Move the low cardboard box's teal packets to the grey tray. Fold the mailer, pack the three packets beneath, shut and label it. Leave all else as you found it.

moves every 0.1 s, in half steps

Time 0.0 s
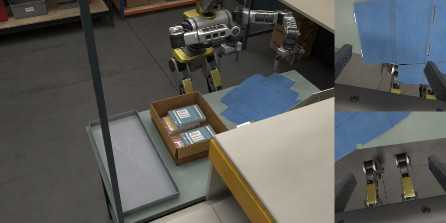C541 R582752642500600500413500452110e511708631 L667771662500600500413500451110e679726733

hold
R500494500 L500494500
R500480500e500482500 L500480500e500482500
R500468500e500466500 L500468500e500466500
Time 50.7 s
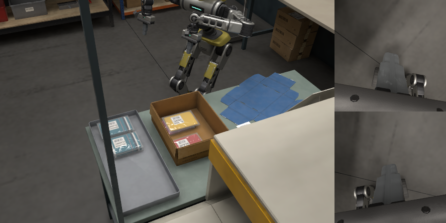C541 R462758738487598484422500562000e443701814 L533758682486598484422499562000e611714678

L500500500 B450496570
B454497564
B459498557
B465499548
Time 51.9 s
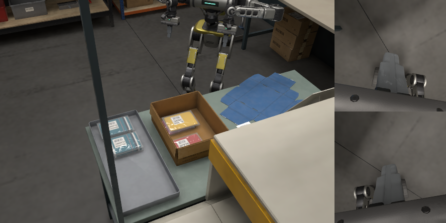C541 R500758728493598480405500532000e457701793 L585758699493598480405500532000e660714721

B529502552
R502500499 L502500499 B533502560
B537502566
B540502571
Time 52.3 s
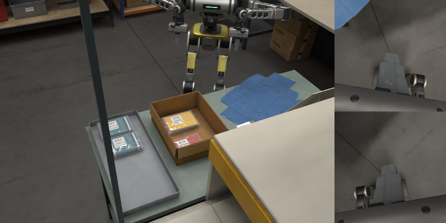C541 R514758701497598479401500515000e459701758 L603758688497598479401500514000e673714723

B542503575
B543503577
R502500499 B543503577
B543503576
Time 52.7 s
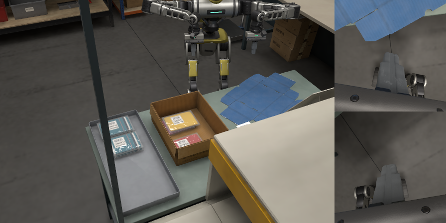C541 R538758671502598479400500491000e472701713 L628758679501598479400499491000e687714730

B541503573
B539503569
B535502563
B531502555
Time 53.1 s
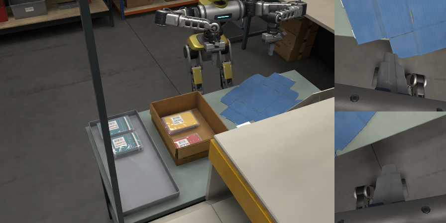C541 R566758649506598480405500470000e493701676 L652758676506598480405499470000e699714738

B526501547
R498500501 B521501538
B515500527
L497500499 B509500516
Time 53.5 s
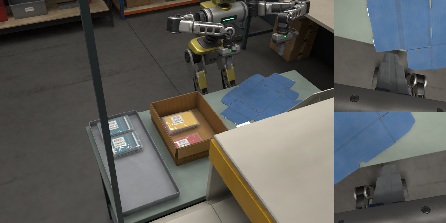C541 R584758639508598481409500459000e507701658 L666758677508598481409499459000e705714744

R496498502
hold
hold
hold
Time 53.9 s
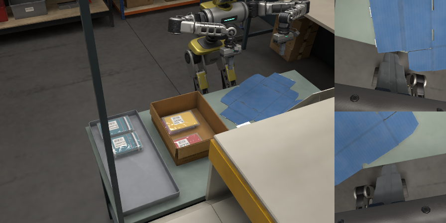C541 R585758639509598481409500458000e508701656 L666758677508598481409500458000e706714744

hold
hold
R514516461495494496500 L518526470495492496500
R530530423489490492500 L537552438490482494500
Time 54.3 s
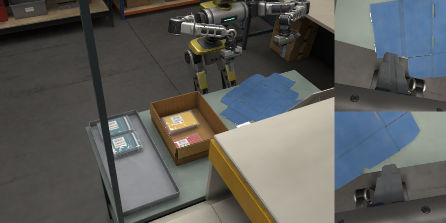C541 R587760633511597479410501456000e509702656 L669762673511597479411500454000e705715743

R536538409487488493500 L544564425489478492500
R534536410486488491500e526522484 L545562427489478492500
R534536410486488491500e526524484 L545560427488480490500
R534536410486486491500e532524483 L545560427486480491500
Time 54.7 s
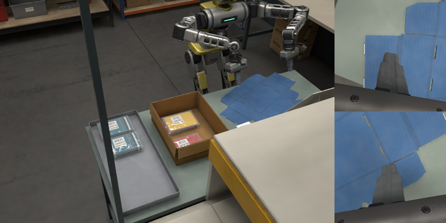C541 R594768614519594472415501448000e515708652 L679775656521594474420501440000e703721735

R534536410486486491500 L543560428486478491500
R535534412486488490500 L542562433489480492500
R537534411486488490500 L531566448490486494500e482530465
R536534409486486491500 L520568469494490497500e485524476
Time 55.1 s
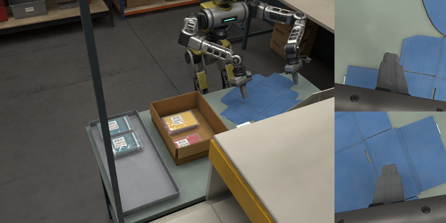C541 R602776594528589465420501439000e523715648 L687790644529591471428500430000e698727726

R534534410486486491500e550540488 L509556486e493524486
R535534412486488490500e555544489 L502540495
R537534411486488490500e566552493 L499520498
R535538416486488491500e576560499
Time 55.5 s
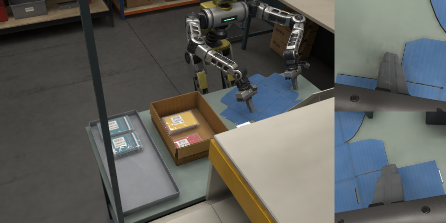C541 R609784574538584460427501432000e535725646 L687796642530591470429500429000e697731724

R524548438490492494500e565556507
R516556462493496495500e550548510 L501506502500500500500
R509550482
R504540495
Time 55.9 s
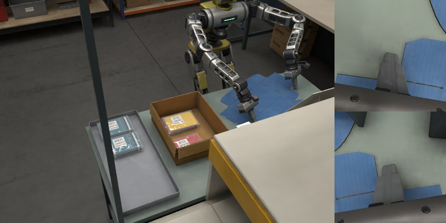C541 R612795568541581458429500430000e547736647 L687796642530590470429500429000e697731725

R502522499
hold
hold
R507504505 L495502494
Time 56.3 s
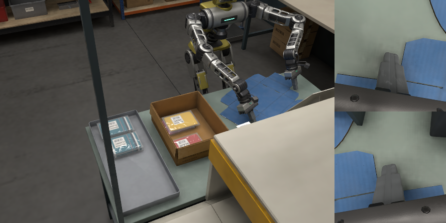C541 R612795568541580457429500430000e548737648 L687796642530590470430500429000e697731725

R515502512 L489500488
R518500513502498499500 L486498487
R513500511 L492498493
R505500513 L497498504
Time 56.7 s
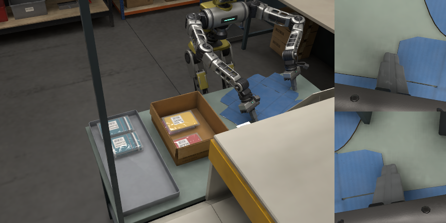C541 R614795570541581458429500430000e547736648 L686796641530591470430500429000e695731722

R500500518 L498500514
R500500527503500501500 L496500522
R499502532504500503500 L495500530501500502500
R499502541507498505500 L494500537503502505500
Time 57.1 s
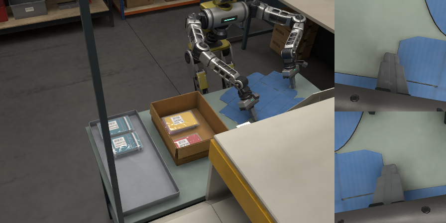C541 R614796575540582459429499430000e542734647 L685796646529591471429500429000e698731726

R495502550509500509500 L494500544505502506500
R490502559513502511500e480468497 L495500547509502509500
R484502565519504515500 L495500547511504512500
R475504569525510521500 L496502540515510517500
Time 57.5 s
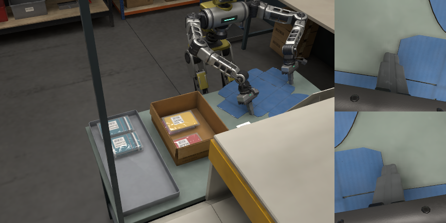C541 R611796588531589467427500432000e538728646 L684796657522595477427500431000e702730733

R466504574528516524500 L498502530518516518500
R457504574531522525500 L500502513520522517500
R450504573533526524500e494480501 L501502497522526516500
R447504568531526520500e485484501 L499502485521528514500
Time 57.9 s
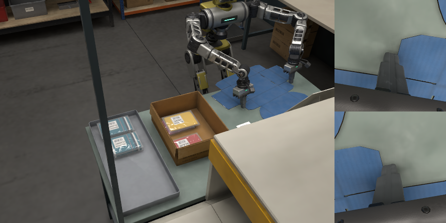C541 R601796603510598484416499445000e536723646 L685797659508599490417501444000e702730733

R449504563528526515500e482486500 L497502477518528513500
R457504556524526512500e479492502 L493502474514526510500
R466504547521522509500e480500501 L492502477511522508500
R481502528513512504500e491498500 L493500483506514503500
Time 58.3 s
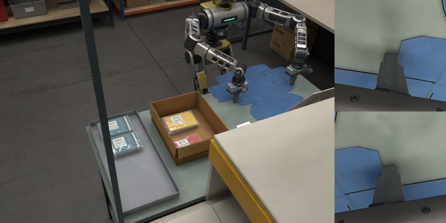C541 R592797614501600499408500460000e531721646 L684797654501600500409500460000e698731725

R494502510505504502500e500498500
Re500504500
hold
hold
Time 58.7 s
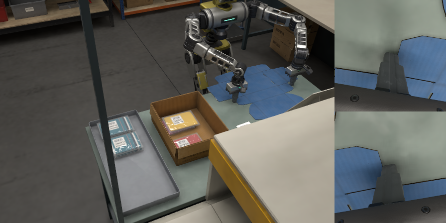C541 R592797614500600499408499461000e531721646 L684797654501600500408501461000e697731724

R501502502 L494502501
L493502504499498503500
R501498502 L493498504
R501494502 L496494500
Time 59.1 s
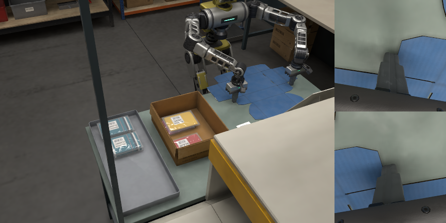C541 R592797615499600500408499461000e530721646 L684797655500600500408500460000e697731725

R503488501 L496488497
R505484502 L495484498
R507480501 L495480498
R508476503 L492476497
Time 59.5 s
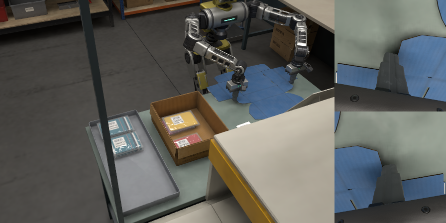C541 R592793615499600500408499461000e530720647 L683793655500600500408500460000e697730725

R511472503 L490474494500500500500e497482495
R513472504 L487474493e495482494
R516474505 L486476494e495484496
R513478504501498497500 L487480496499502503500e497492495
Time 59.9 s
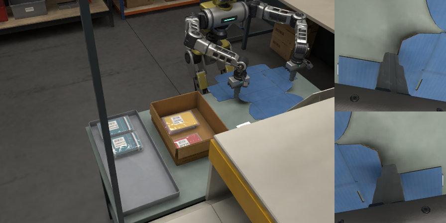C541 R594788616499600500408499460000e531717647 L681788654501600500409501460000e697726724

R504490500505498488500 L496492497495502512500e508506511
R493504495509500477500 L508504503491500521500e519512528
R485522492511500474500 L515522508489500526500
R482534491511500474500 L515536508489500526500
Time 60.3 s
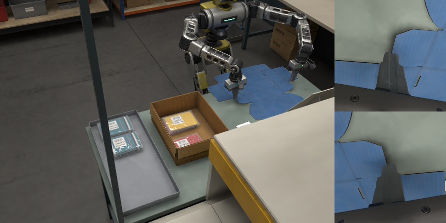C541 R592790615515599507410516460000e524720647 L683790655485599493409484461000e700729729

R490538494511500474500 L511540503488500524500
R500532500510500477500 L501532497490500523500
R509518504506500486500 L491518496494500514500
R514504506e504500500 L486504494
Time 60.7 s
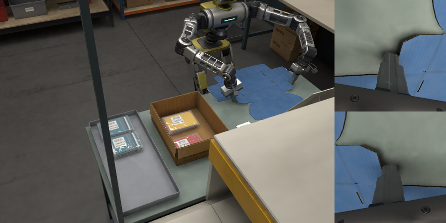C541 R592796615528595512413531462000e518727648 L683796654472595488413469462000e702735733

R513490504e508490498 L487490496
R514480506e508488498 L486480494e498494496
R520474508 L480474492e498492496
R524470512 L475470491
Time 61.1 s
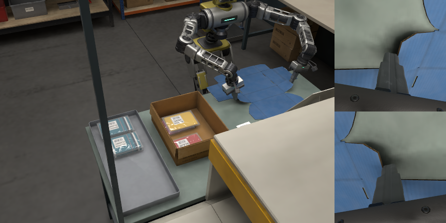C541 R594791615528595512413530462000e519725648 L681791654473595488413470461000e702733732

R530468514 L468468487
R535472515 L465472485
R539474518 L460476485
R539474518 L460474485
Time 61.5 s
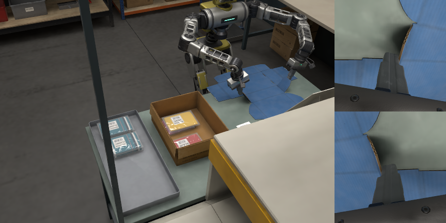C541 R601784619528595512413531462000e523722647 L674784651472595488413470462000e700731729

R541478519 L459478483
R543486518 L459486481
R544500520 L456500480
R546512519e533500499 L453512479
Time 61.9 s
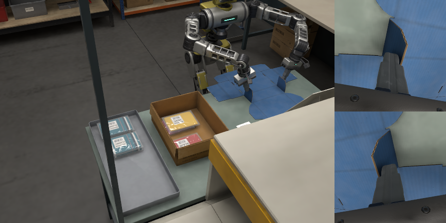C541 R610783623528595512413531462000e529721647 L665783646472595488413470462000e697730724

R544522520e538502498 L456522480e481504476
R541526517 L461528482e482508478
R535536515 L465534485e482514478
R529540512 L470540486e484516481
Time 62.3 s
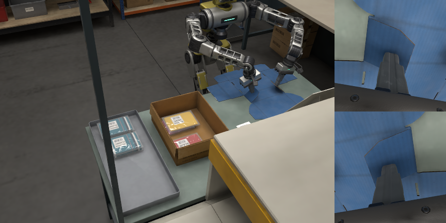C541 R619789627528595512413531462000e537722646 L656789643472595488413469462000e693732719

R521542509 L479542491
R513538504 L488538495
R505524502 L495524498
R501506502 L498506501
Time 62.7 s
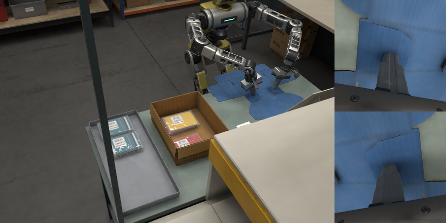C541 R621794627528595512413531462000e540726646 L654795642472595487413469462000e691735717

R495488498 L505486502
R486466494 L514464506
R473450487e473470500 L529450512
R459452483 L539452518
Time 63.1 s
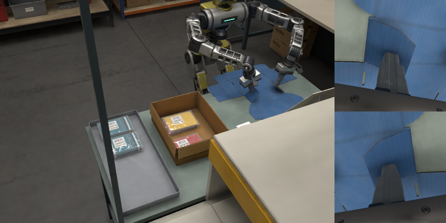C541 R617787625528595512413531462000e537723646 L658787644472595488413469462000e693732719

R450462478 L550460523
R444472479498500505500 L551472525502500499500
R445486495487500532500 L537486524507500487500
R447498516477500555500 L520496521511500474500
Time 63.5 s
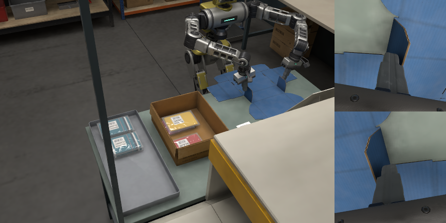C541 R605782623513599506409514460000e531718647 L667782649478597491411477461000e697729724

R455500548478500541500e511450508 L511502521515500468500
R460500575484498513500 L504502525515500468500
R467504587488480504500 L482500539510500477500
R477508593489456508500 L462500549507500487500e505482509
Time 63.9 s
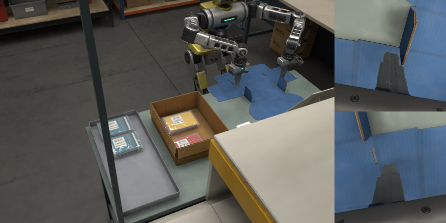C541 R597783640500600493413497450000e528710648 L666782656499600499408498460000e695724722

R486512595487438514500e509482504 L439508539504500495500
R489514596488430515500e529478503 L416514517507500501500
R493514594488426515500e539480502 L408522492509500504500
R493516594486424516500e551486503 L410528475509500504500
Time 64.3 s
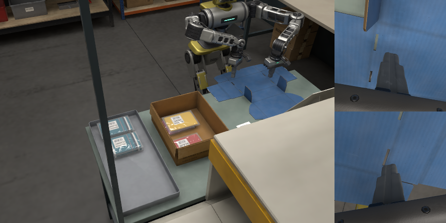C541 R595786661496598481453481414000e532706649 L648786658498600505408500460000e691723717

R494514593486426516500e564486505 L428540474506500503500
R495514595487426518500e577488509 L450552481505500502500
R495514595487426518500e590490516 L474554489
R495516590488428515500e599496525 L491542496
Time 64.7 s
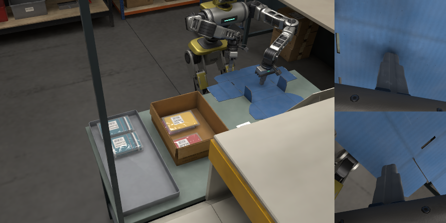C541 R593789681498595468509468406000e549703652 L638796654497600508408501460000e681729708

R499530575490438512500e594510525 L500524500
R501546554494454510500
R501550524497476506500 L500514500501500502500
R502544504
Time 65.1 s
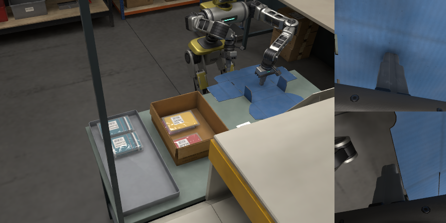C541 R593798691501593463538465414000e567707656 L638796654497600507408500460000e681730708

R503526496
R501510497
hold
hold
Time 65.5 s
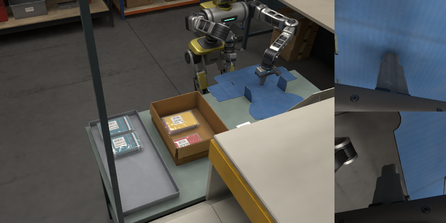C541 R594801691502593463537465414000e568710656 L638796654497600507408500460000e681730708

R501498488500498500500
R501498481
R502496486
R501492493
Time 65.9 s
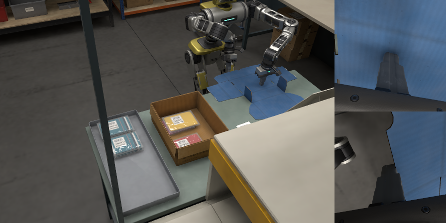C541 R594800689502593463538466414000e566709655 L638796654497600507408500460000e681730708

R502486495
R503480494
R505474493
R505468488
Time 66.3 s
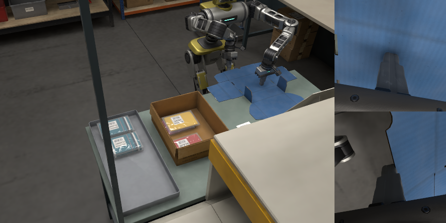C541 R594795688501593464538466414000e563706655 L638796654497600507408500460000e681730708

R509462482 L501516502
R514458475
R521458467500498496500
R525462458503498492500
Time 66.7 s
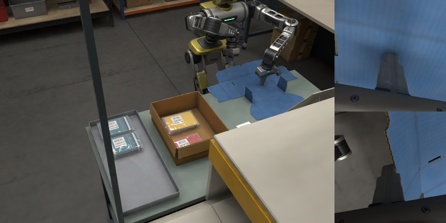C541 R596787683503594465539466414000e556700654 L639796654497600506408500460000e681730708

R527474452502498490500
R529484451502496490500
R527492448505496493500e455500492
R523498450511498494500e455504492
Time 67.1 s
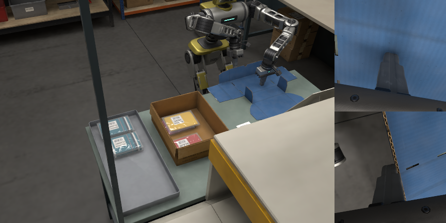C541 R601783674509595469539468414000e545698653 L639796654497600506408500460000e682730708

R522504450517498498500
R521512453522500502500
R518522457523500506500
R515530460523500509500
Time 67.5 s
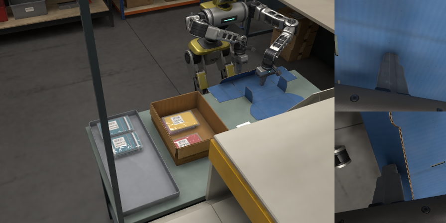C541 R605785664507599485540483410000e538703650 L639796654497600506408500460000e682730708

R512536467522500511500
R508540473519500510500
R506542481513500507500
R504548482
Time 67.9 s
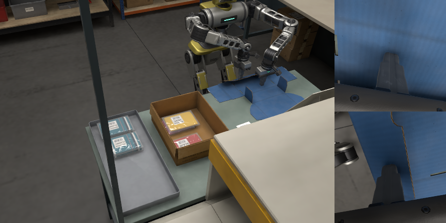C541 R607789661502600496541496409000e540709649 L639796654497600506408500460000e681730708

R503546485
hold
hold
R500536491
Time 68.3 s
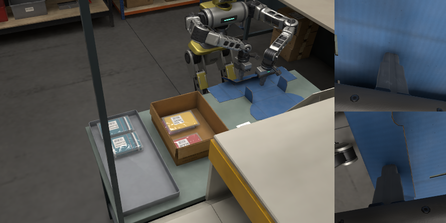C541 R607791660502600496541496409000e540710648 L639796654497600506408500460000e681730708

hold
hold
hold
hold
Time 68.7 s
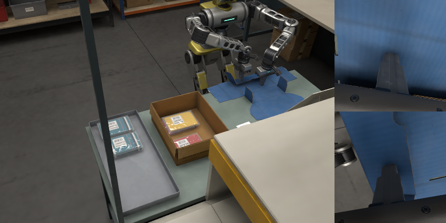C541 R608792659502600496541495409000e541711648 L639796654497600506408500460000e682730708

hold
hold
hold
hold
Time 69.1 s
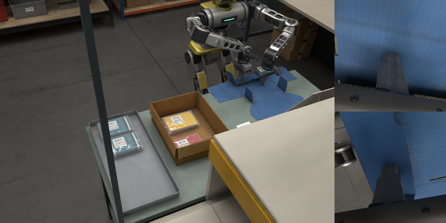C541 R608792659502600496541495409000e541711648 L639796654497600506408500460000e682730708

hold
hold
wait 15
R497516499
R496500505498502501500
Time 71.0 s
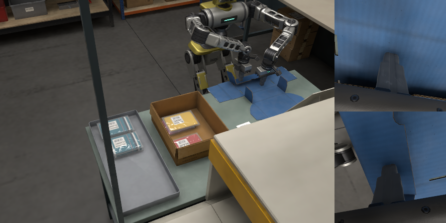C541 R608792659502600496541495409000e541711648 L639796654497600506408500460000e682730708

R492482511495502498500e494476505
R487470523486500494500
R483468532477500491500
R482472539475500491500
